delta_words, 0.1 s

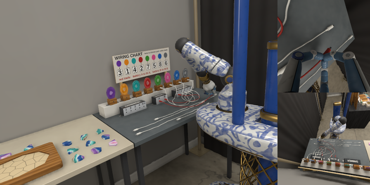R 543 481 1449, 46 83 33, 84 -28 -46, 1, tips 0 -9 132, 6 3 130, -8 7 133. Base. Camera 1347, -3 26 96, 99 11 0

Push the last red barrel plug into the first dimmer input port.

R left 24 up 36 near 5 ccw 5 close 1t500510493i492495494m512491489 B500500500
